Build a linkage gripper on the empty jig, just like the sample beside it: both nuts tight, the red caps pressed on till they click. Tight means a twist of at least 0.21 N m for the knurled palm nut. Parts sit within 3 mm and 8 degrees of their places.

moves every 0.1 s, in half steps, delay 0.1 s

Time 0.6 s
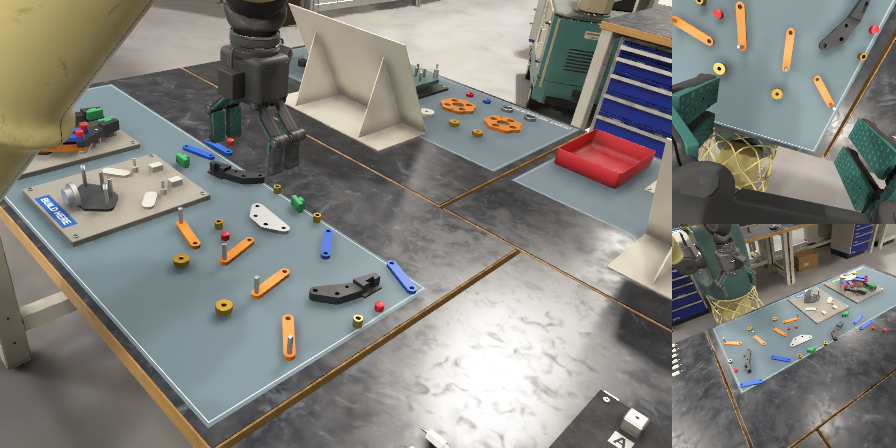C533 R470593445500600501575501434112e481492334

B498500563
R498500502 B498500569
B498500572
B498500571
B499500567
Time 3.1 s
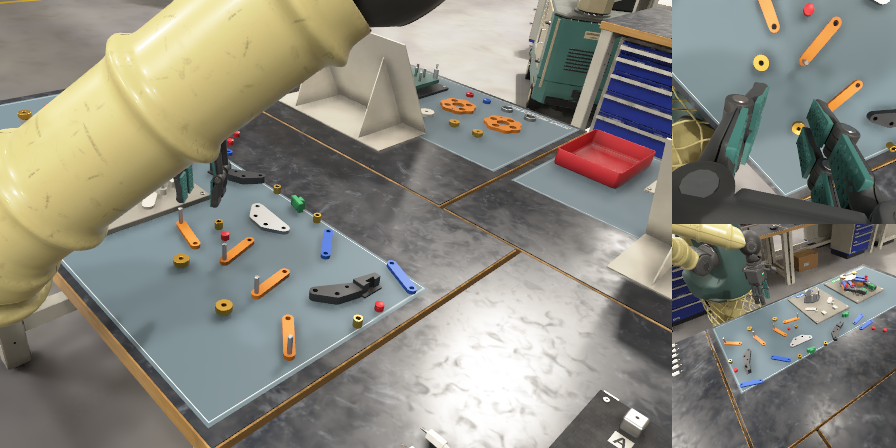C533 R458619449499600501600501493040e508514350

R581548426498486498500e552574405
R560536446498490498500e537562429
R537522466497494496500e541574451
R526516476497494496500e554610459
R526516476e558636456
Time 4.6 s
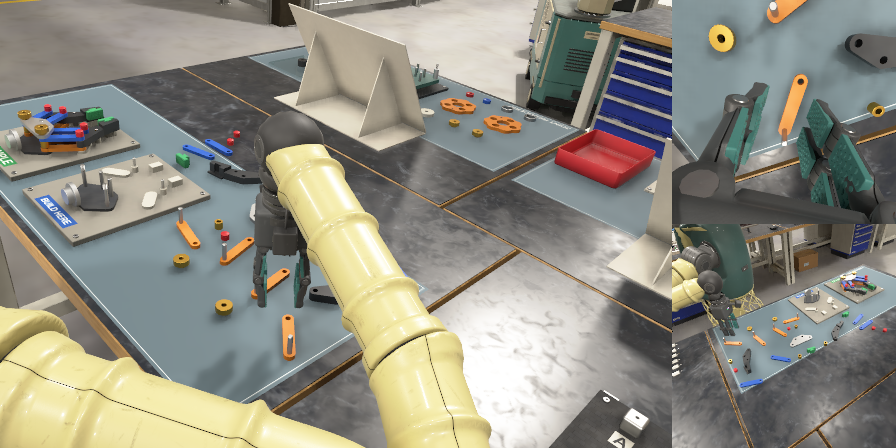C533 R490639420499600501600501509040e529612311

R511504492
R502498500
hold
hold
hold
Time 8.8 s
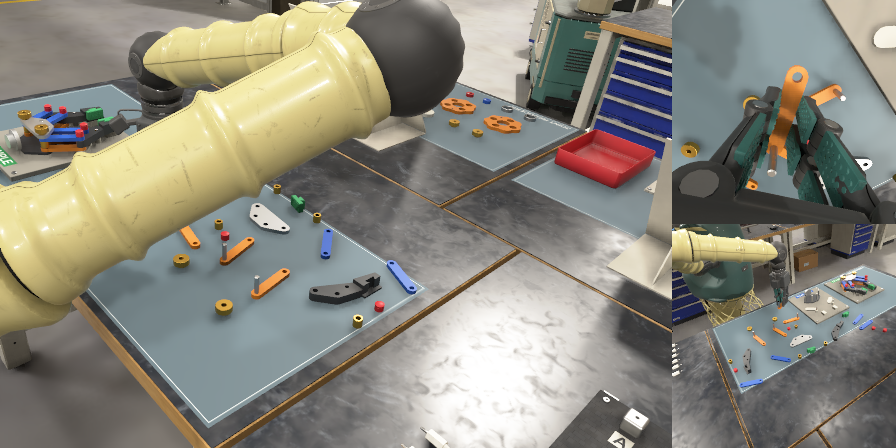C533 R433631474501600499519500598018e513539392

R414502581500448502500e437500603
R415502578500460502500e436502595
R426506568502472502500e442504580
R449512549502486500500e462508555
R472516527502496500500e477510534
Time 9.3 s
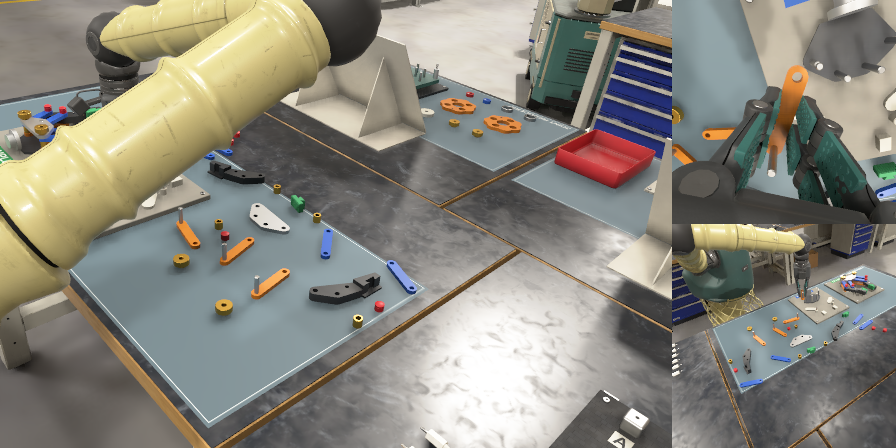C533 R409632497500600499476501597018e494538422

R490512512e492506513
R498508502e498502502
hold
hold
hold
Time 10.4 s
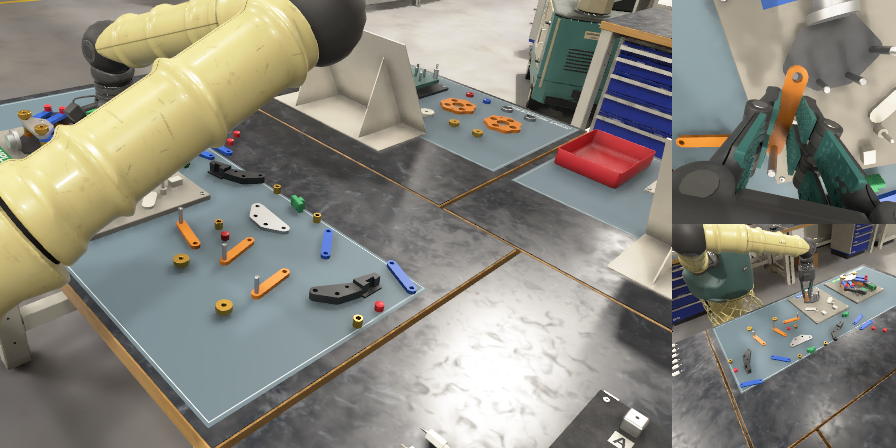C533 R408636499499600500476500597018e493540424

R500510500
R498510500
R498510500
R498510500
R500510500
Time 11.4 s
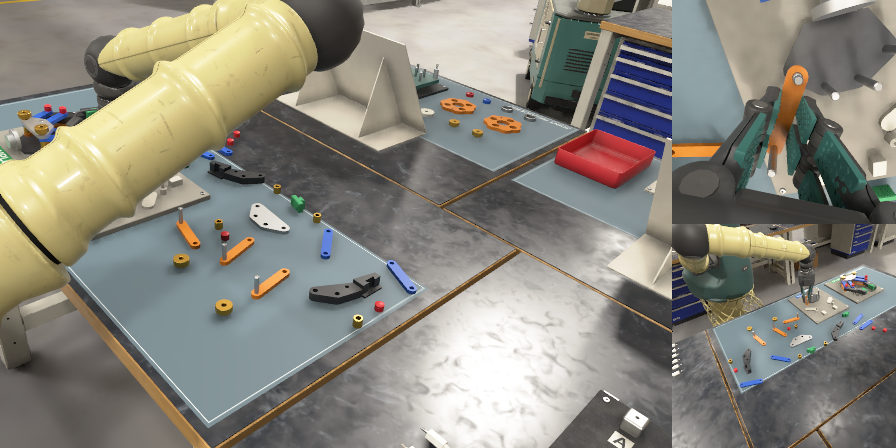C533 R408642499500600500476500597018e493543426

R500510498
R498510498
R498510500
R498512500
R498510500
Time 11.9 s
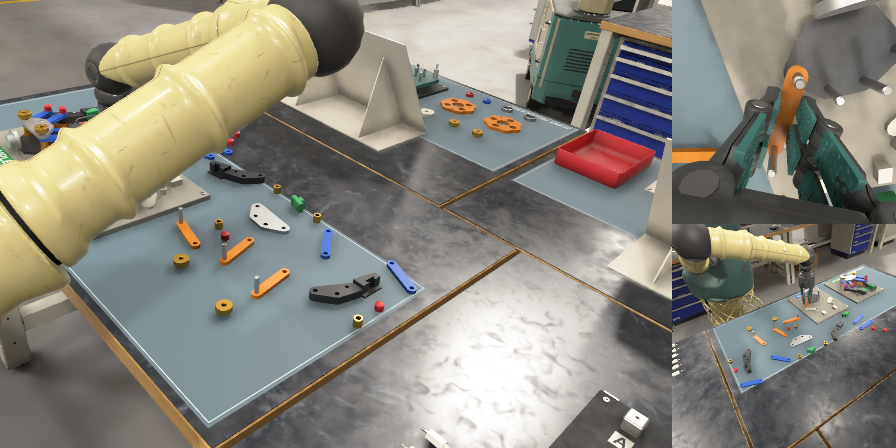C533 R408646499500600500476500597018e493544427

R500510498
R500510498
R498512498
R498512500
R498510498
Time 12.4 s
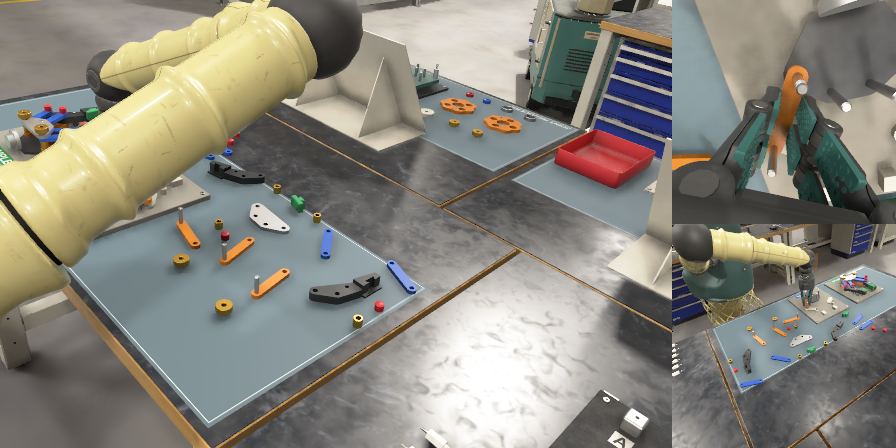C533 R408649499500600500476500597018e493545428

R500508498
R500506498500500500510
R498504500500500500508
hold
R500500500
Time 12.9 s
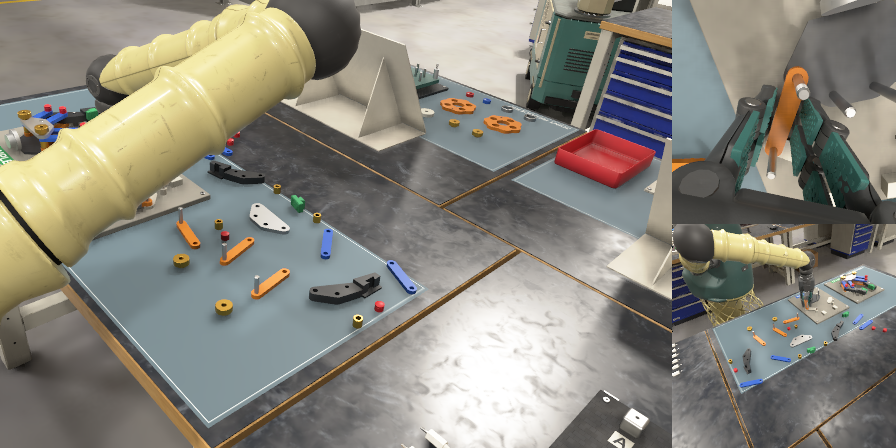C533 R408650499500600500476499597026e493546428

hold
hold
hold
R500472500e505494491
R500446500e505482483
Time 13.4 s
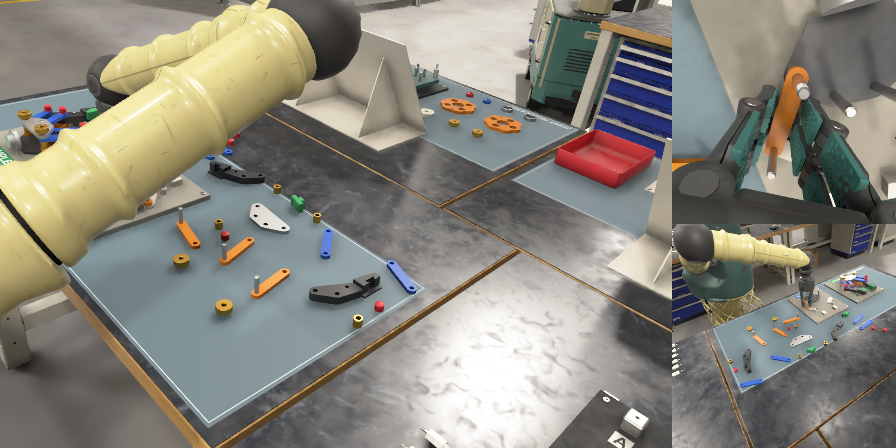C533 R408648499500600500476499597026e493545427

R502434498500502500500e505474479
R508436497500506500514e508472474
R526450488500524500500e516474463
R545468477500546500500e523476454
R558484471498566500500e530480447
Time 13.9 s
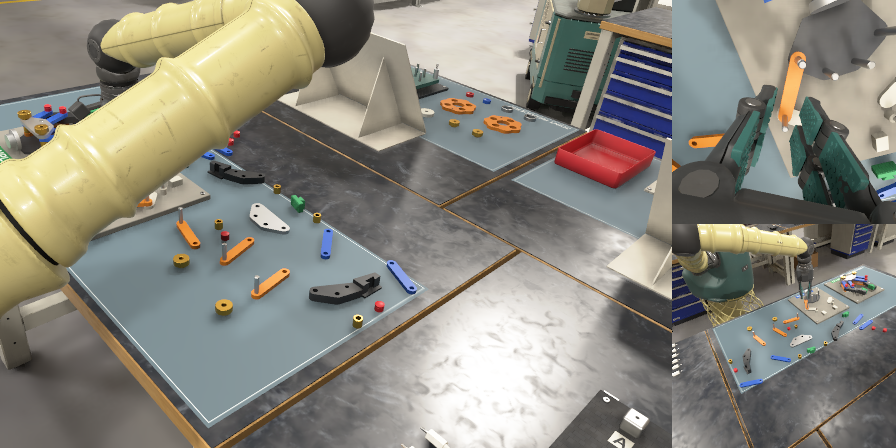C533 R414633496499600501495499600027e497538418

R562494468498576500500e530482445
R566502467500578498500e530486445
R566506467500580498500e530488445
R564516468498580498500e528492449
R560522468498576498500e523498456
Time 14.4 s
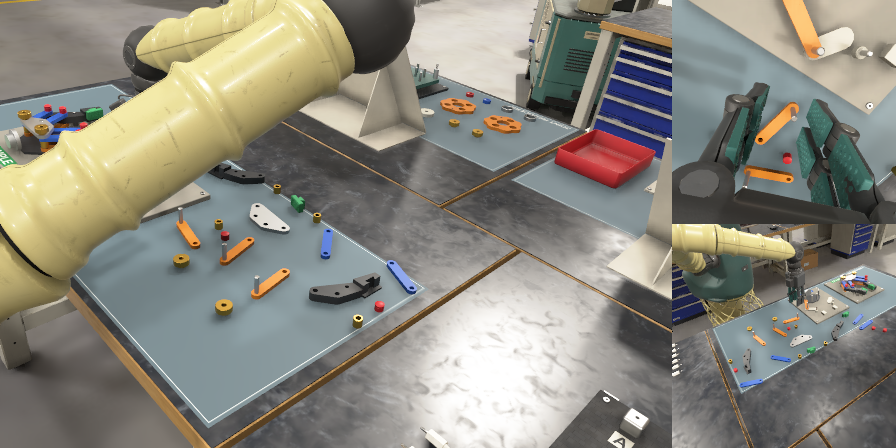C533 R432635487500600501564500576040e506535403

R551526474500556498500
R539524480500534500500
R520516489500518500500
R506504497
hold
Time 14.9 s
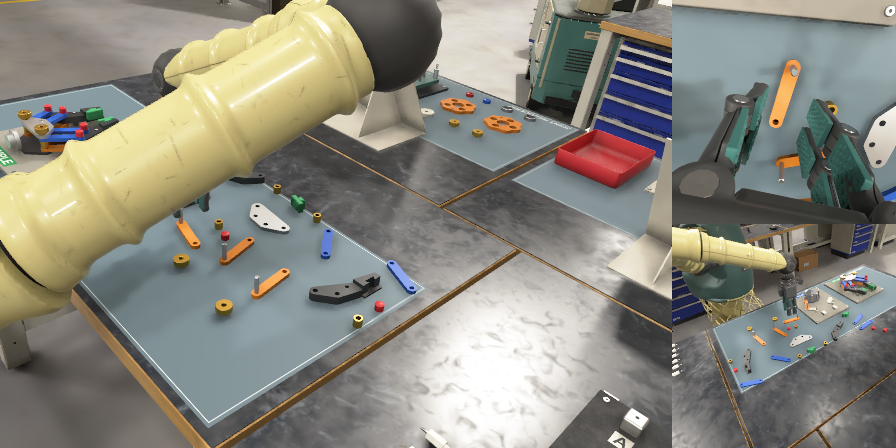C533 R441640483500600501585500553040e510536396

R500498500
R500504500500498500492
R498522500
R496540501498500500500
R496554501e500522524
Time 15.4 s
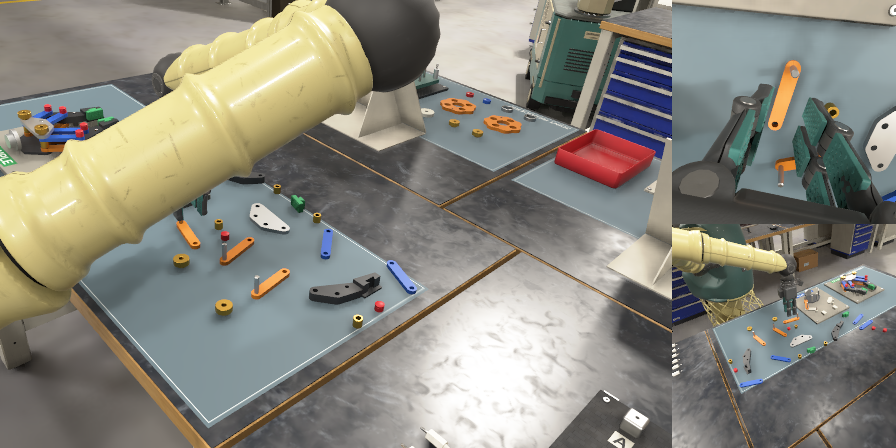C533 R440644483500600500585500553032e509537398

R498558500500502500500e502526524
R498546498e501518518
R498526498e500510510
R498512500e501506504
R500504500
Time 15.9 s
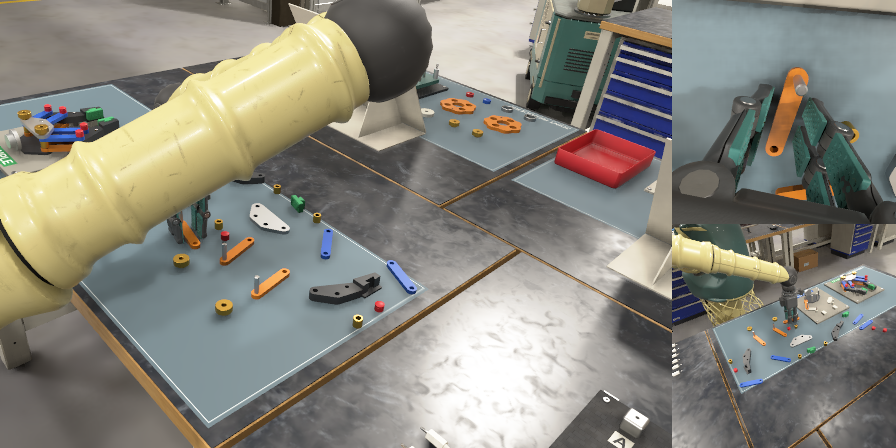C533 R440654483500600500585500553032e509541402

hold
R500500500500500500469
hold
hold
hold
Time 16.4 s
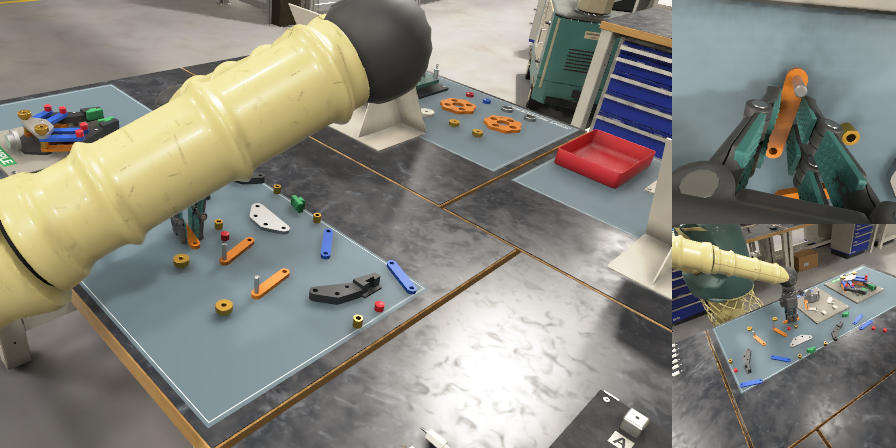C533 R440655483500600500585500553018e509541403

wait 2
R498470498
R498442500
R496428503e499474478
R489430508500504498500e494476487
R477442520500514498500
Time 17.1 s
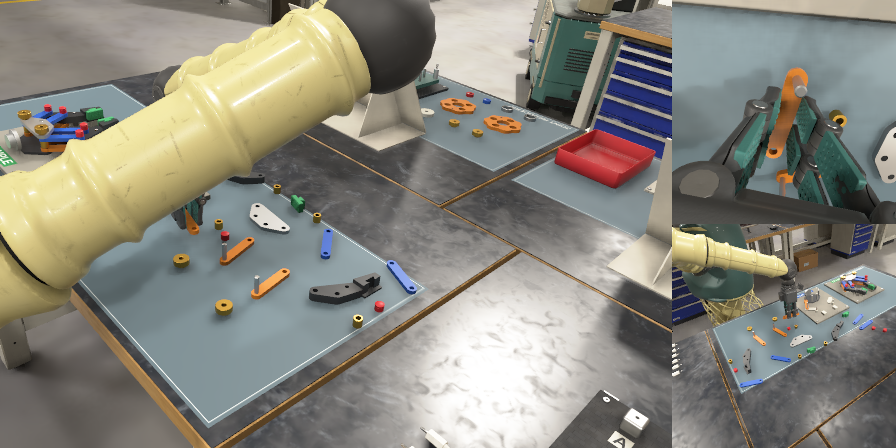C533 R440643483500600500585500552018e509536398

R463454532500522500500
R445468547500530500500
R432480557500538500500e440472566
R418492570500546500500e428478580
R409498577502550500500e415480588
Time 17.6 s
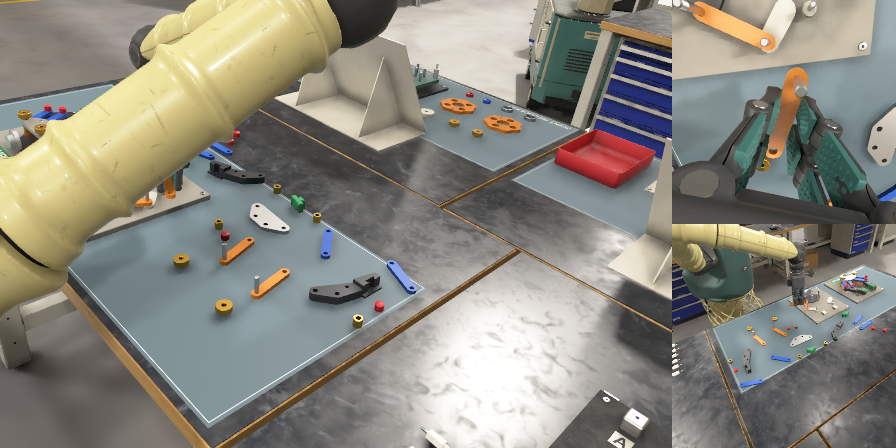C533 R428633493500600500595500531018e498528409

R405500580502552500500e407480588
R403500578502552500500e402484582
R407502576502546502500e405492576
R418506568502538502500e415500564
R443516548502524502500e442508546
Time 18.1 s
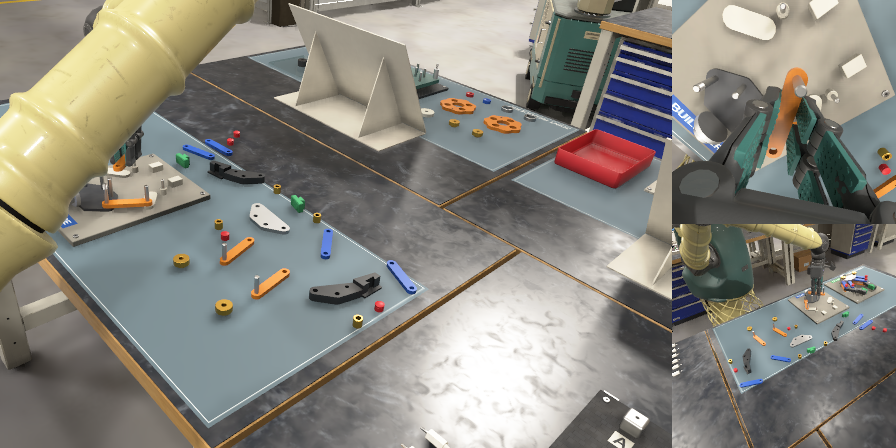C533 R400633516500600499598500480018e467524436

R470526525502510500500e470516529
R489520510e490512514
R498510502e499504504
hold
hold
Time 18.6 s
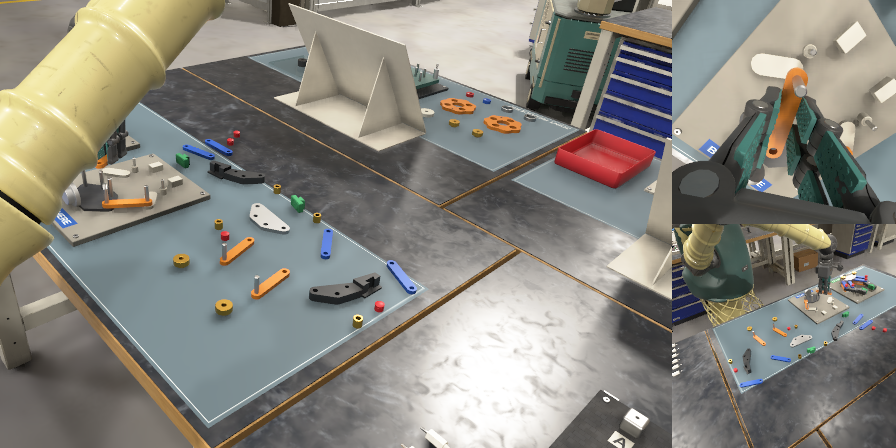C533 R394638522500600500596500473018e463527440

hold
R502500500
R500504500500500502500
R502508500
R502512500
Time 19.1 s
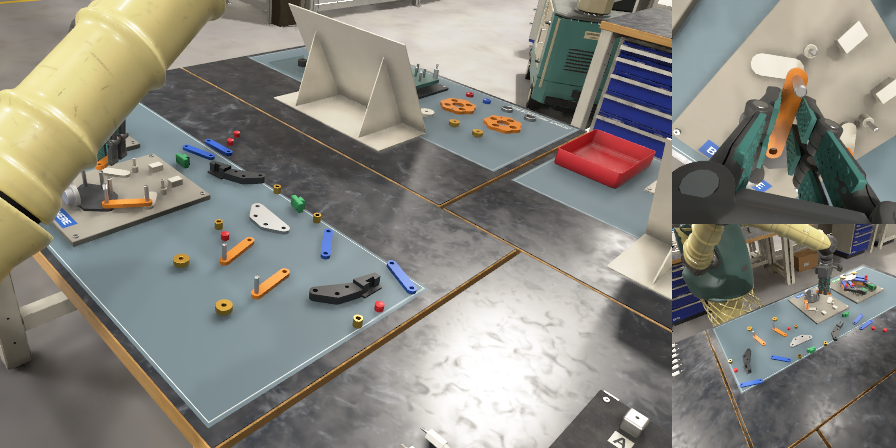C533 R394639522499600500596501473018e464527440

R500510500
R498510500
R498510500
R498512500
R500510500
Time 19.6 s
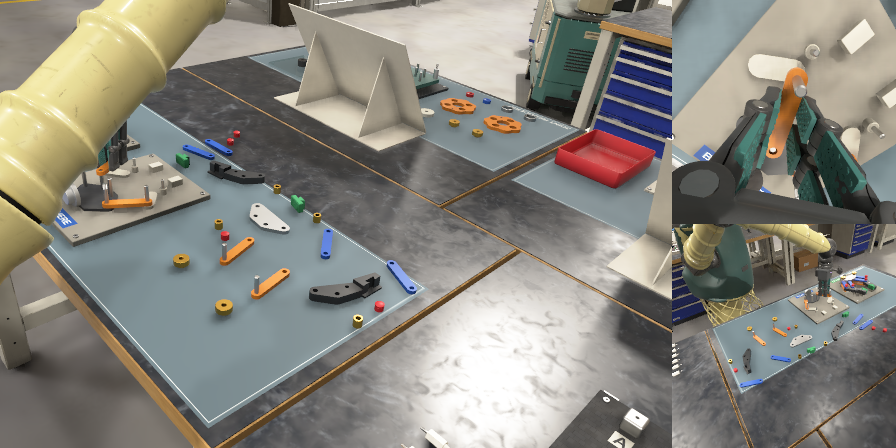C533 R394642522499600500596501473018e463528441

R500510498
R500510498
R500510500
R500510500
R500510500
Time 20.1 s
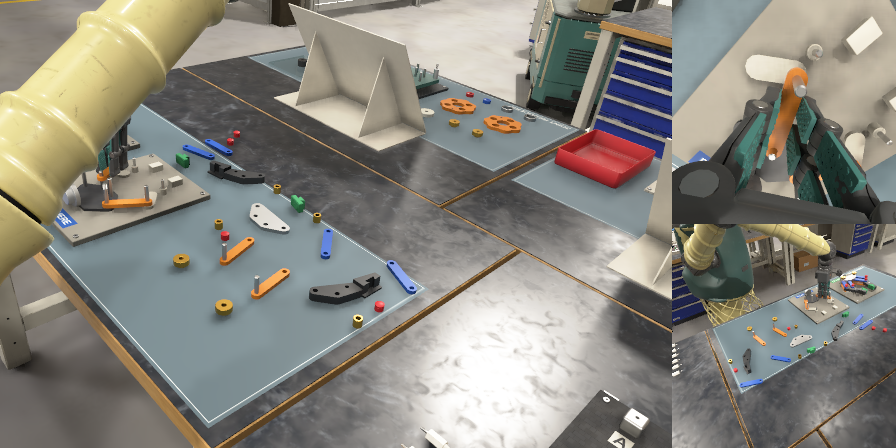C533 R394645522499600500596501473018e463529442

R500510500
R498510500e505510503
R498512500
R500512500
R500510500
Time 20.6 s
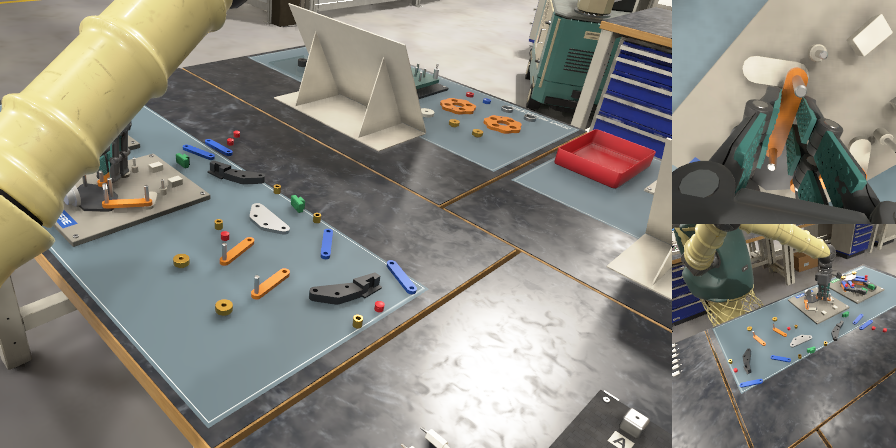C533 R394649522499600500596501473018e463532443

R500508498
R500508498
R500506500500500500510
R500502500500500500509
hold
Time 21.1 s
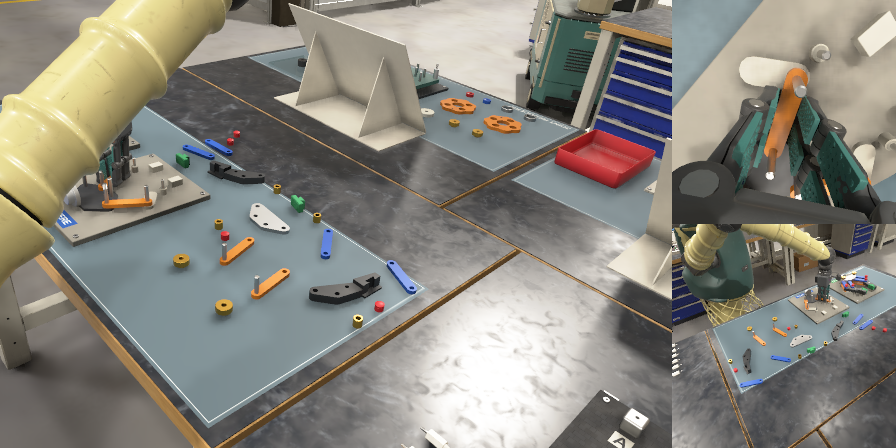C533 R394650522499600500596501473027e463532444

hold
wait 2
R498474500
R500448500e507478483
R503430495e512470474
R514428488500502500514e517468467
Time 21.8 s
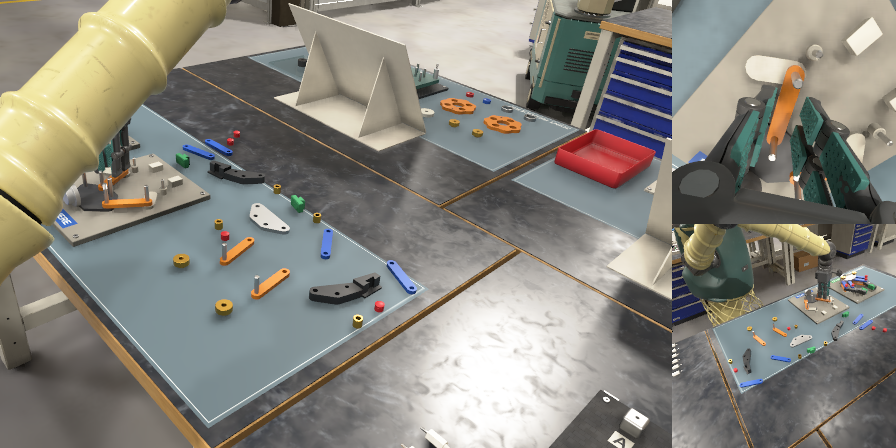C533 R394641521499600500596501473027e464528440

R540446469e537468452
R565468447500504500500e557474438
R584486432500508500500e572480428
R595496424498510500500e577484421
R597500420498510500500e576488415
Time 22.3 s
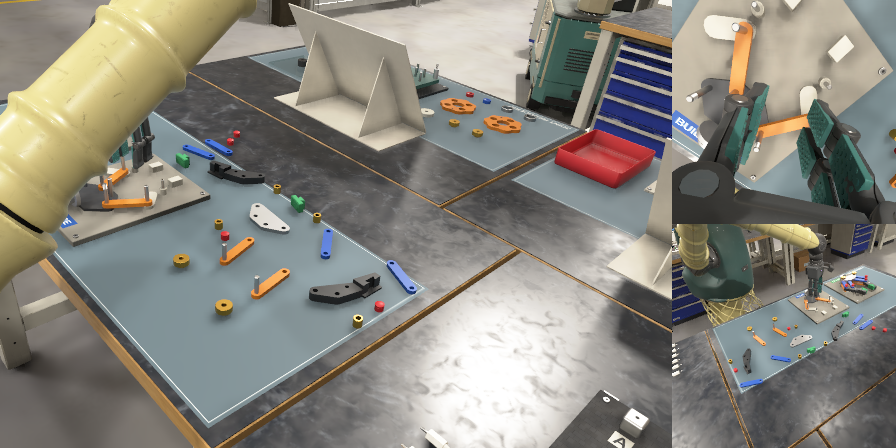C533 R413632506499600501595501467041e480521422

R597500420498512498500e573492411
R597500422498512498500e571498410
R599500421498512498500e570502404
R599500421498512498500e567506398
R599500420498512498500e564512395
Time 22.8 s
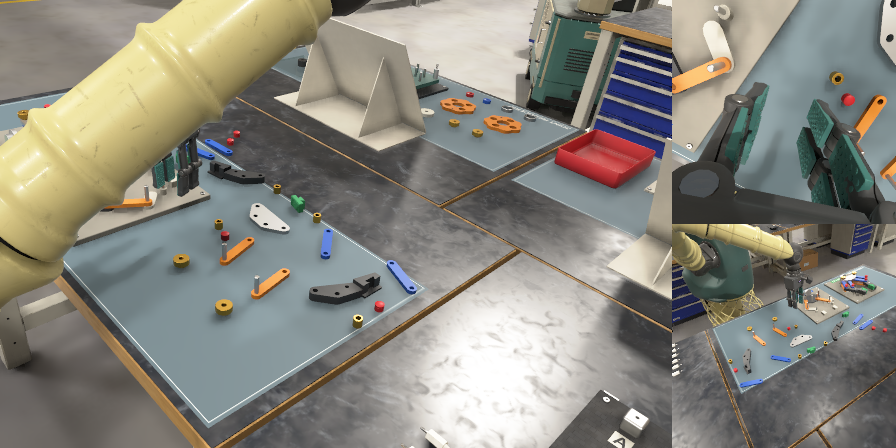C533 R440633485499600501590501457041e500521396

R597502420498512498500e562518393
R597504422500510498500e560526391
R597510422498510498500e555534390
R597518422498512498500e551542391
R593522424498510498500e548552393
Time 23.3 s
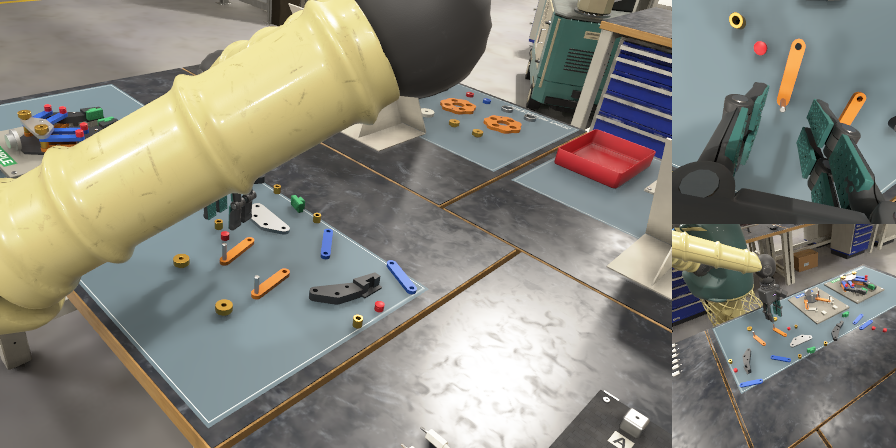C533 R467635463499600501585501448041e517530364

R586524430498508498500e541556400
R566520447e528548423
R545514464e518534449
R522506484
R507502495
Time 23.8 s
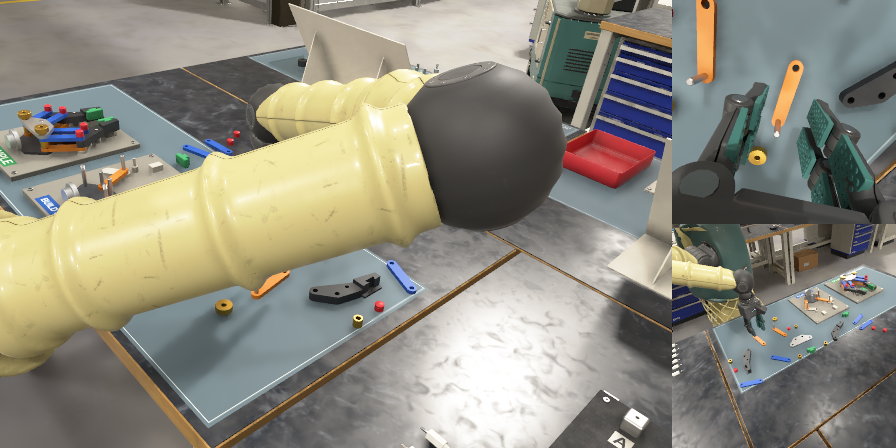C533 R482640450499600501583501445041e524541346

R502500500500502498500
hold
hold
R498500502
R496498503
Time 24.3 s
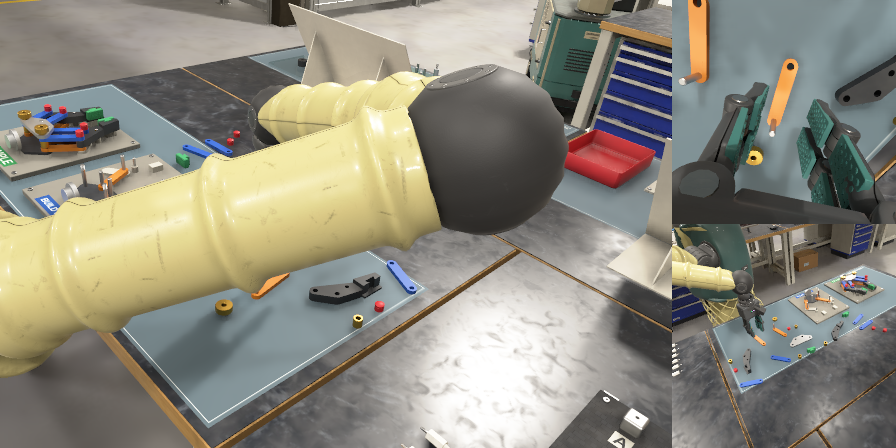C533 R483640450500600500583500444041e524542345

R496510501500500500491
R496530503
R497550505e502508526
R498560502e504514528
R498552500e505514519
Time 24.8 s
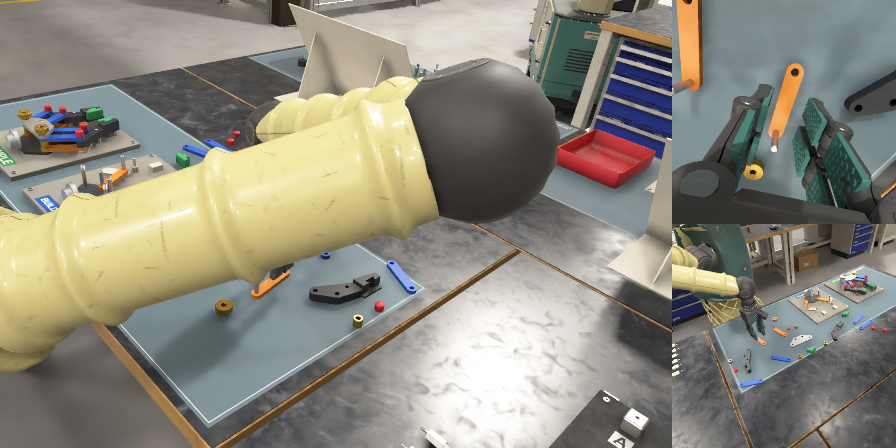C533 R482648451500600500583500444032e525542349

R498534498500500500500e503510516
R498520498e501506508
Re501504504
R500502500
hold
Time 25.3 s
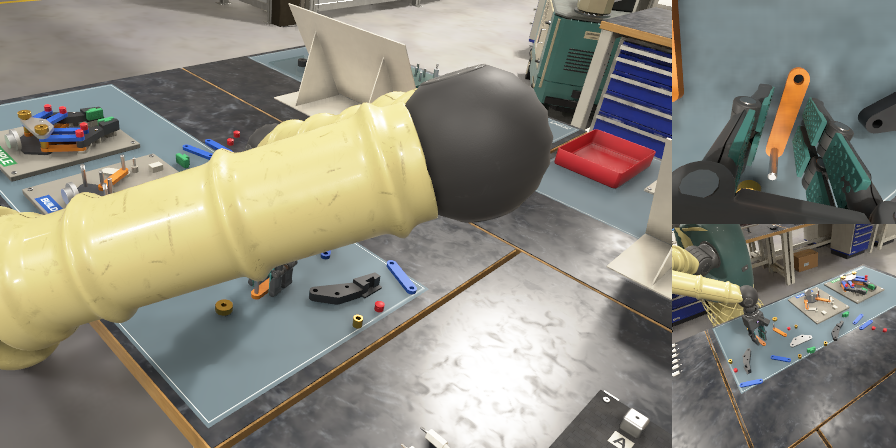C533 R482655451500600500583500444032e525544353

hold
R498498500500500500469
hold
hold
hold
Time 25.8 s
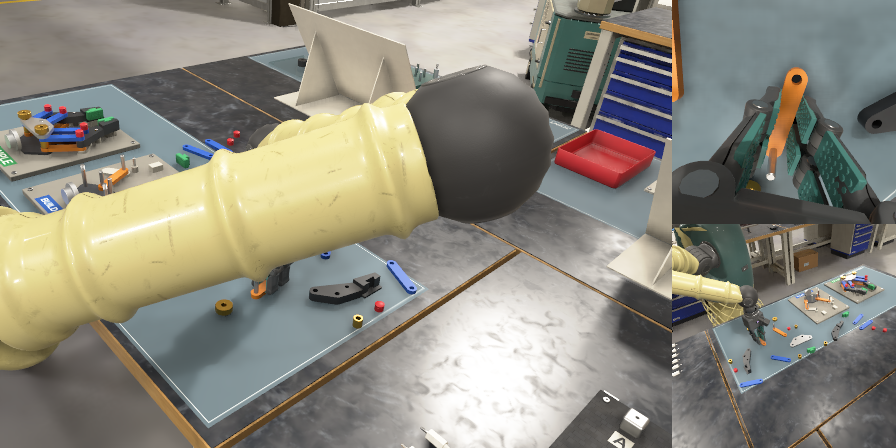C533 R482655451500600500583500444018e525544353

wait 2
R498474500
R498444500
R494426503500496500500e492482477
R487422508500492498500e492478485
R471436523500478498500e484468517
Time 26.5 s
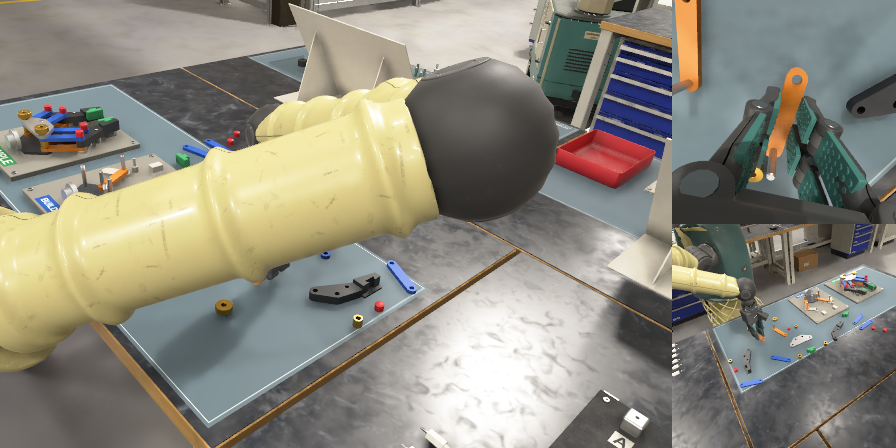C533 R481643451500600500584500446018e524540348

R451452538498460500500e479462548
R435470549498442500500e477466571
R430484554500432502500e478472576
R428496554500428502500e477480583
R426500556500426502500e475486585
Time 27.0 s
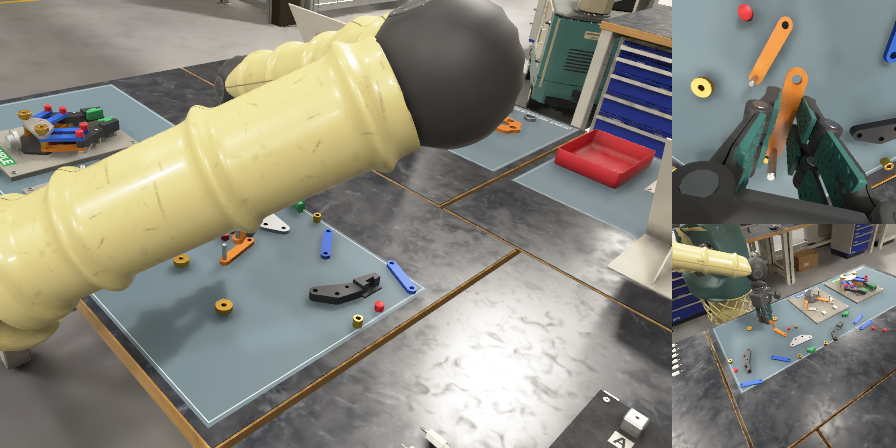C533 R466633463500600499600500491018e517531367

R424500559502424502500e473492585
R422500559502424502500e473496585
R424500557500424502500e471498584
R426500556500424502500e468502580
R426502556500424502500e468506578
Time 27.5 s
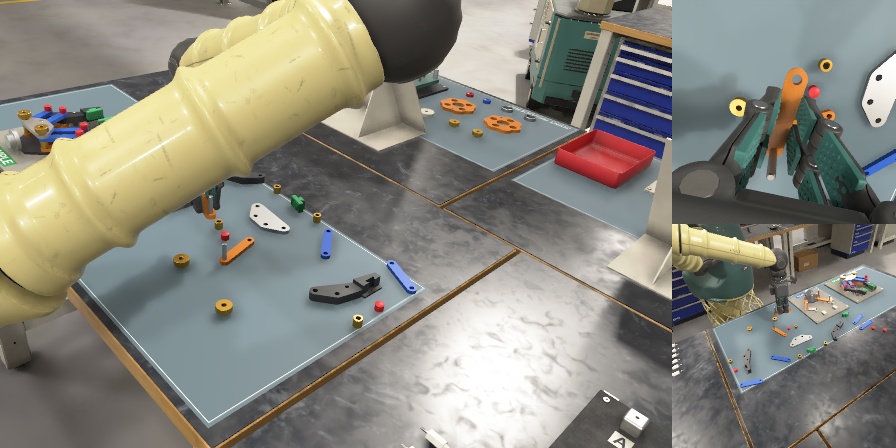C533 R445633479500600499581500559018e508529391

R426500556502426502500e466510578
R424500557502426502500e466512576
R426500554500426502500e463516575
R426500556500424502500e461518573
R424502559502426502500e459520573
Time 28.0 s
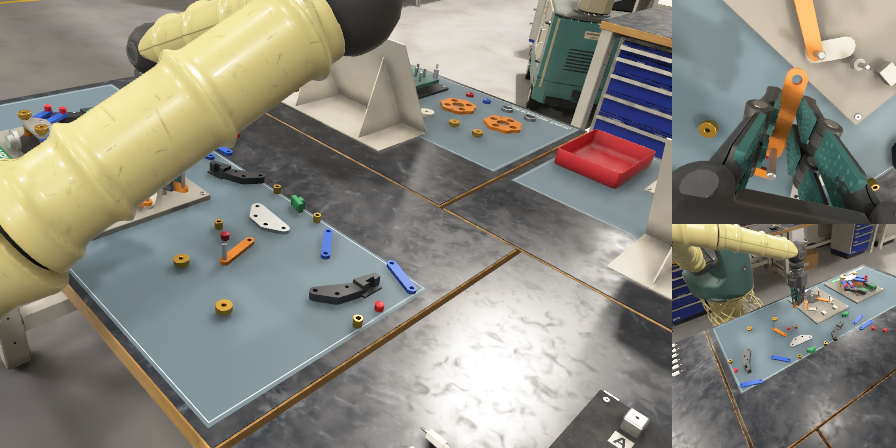C533 R425633494500600499522501598018e498533413

R422504559502436500500e453520574
R424508557502450500500e450518571
R444516541502470502500
R469524523502488502500
R489520508
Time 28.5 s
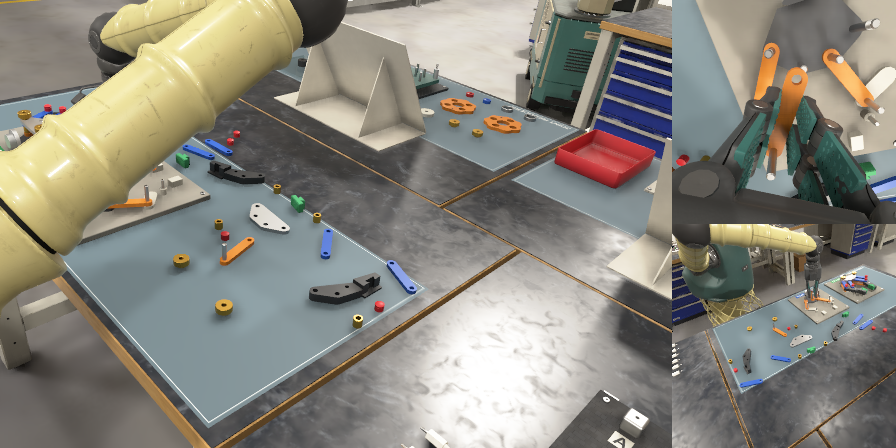C533 R407636508500600500476500597018e486537429

R498510502500500500500
R500502500
hold
hold
hold
R502504500
